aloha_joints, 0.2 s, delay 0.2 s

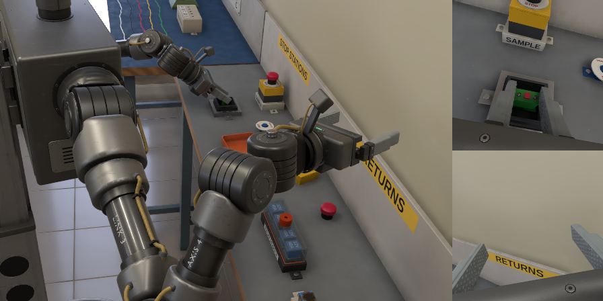R joints -6 63 57 137 -61 -9 -87, 456 -460 1259, 96 26 -7, 27 -95 17, 110. L joints 22 47 -28 119 -45 -52 -96, 567 291 908, 77 -15 -62, -20 -98 0, 30. Torso joints 754. Camera -95 -1065 1724, 37 74 -56, 91 -41 6
[0.390, 0.813, -0.485, 2.080, -0.785, -0.916, -1.677, 0.28, -0.098, 1.096, 0.999, 2.398, -1.066, -0.159, -1.524, 1.00, 0.754]

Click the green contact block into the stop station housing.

[0.378, 0.795, -0.501, 2.026, -0.763, -0.899, -1.722, 0.00, -0.097, 1.096, 0.999, 2.398, -1.066, -0.159, -1.523, 1.00, 0.752]
